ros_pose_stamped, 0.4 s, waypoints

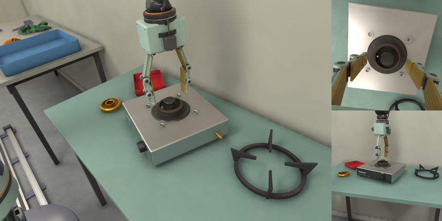R 680 -321 151, -1 0 -100, 96 -28 -1, 108. Camera 278 -829 565, 48 64 -60, 75 -66 -11
pose: {position: {x: 0.6795, y: -0.3207, z: 0.1511}, orientation: {x: -0.801, y: -0.599, z: 0.003, w: 0.002}}
gripper: {position: 0.1077}

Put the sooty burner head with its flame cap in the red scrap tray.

pose: {position: {x: 0.6809, y: -0.3213, z: 0.1094}, orientation: {x: -0.801, y: -0.598, z: 0.003, w: 0.002}}
